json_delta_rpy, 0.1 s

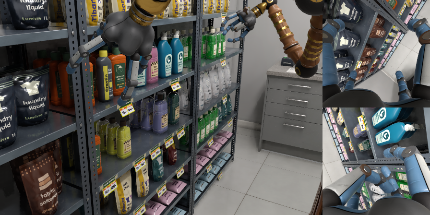R 593 -490 1389, 69 38 -62, 56 -82 13, 0, tips 0 34 121, 38 0 179, 0 32 179, -38 0 179. L 527 637 1405, 65 -11 -75, -33 -93 -15, 186, tips 0 103 179, 103 0 179, 0 -103 179, -103 0 179. Camera -7 1270 1581, 48 -81 -33, -86 -51 0

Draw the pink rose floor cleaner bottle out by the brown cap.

{"right": {"position": {"x": 4.9, "y": 12.6, "z": 0.9}, "rotation": {"roll": -1.5, "pitch": -1.4, "yaw": 0.4}}, "left": {"position": {"x": 5.8, "y": -15.8, "z": -9.3}, "rotation": {"roll": 0.4, "pitch": -0.1, "yaw": -1.3}, "grip": 0.86, "thumb": {"thumb_x": 0.0, "thumb_y": -1.6, "thumb_z": 0.1}, "index": {"index_x": -3.6, "index_y": 0.0, "index_z": 0.1}, "middle": {"middle_x": 0.0, "middle_y": 3.6, "middle_z": 0.1}, "ring": {"ring_x": 3.5, "ring_y": 0.0, "ring_z": 0.1}}}
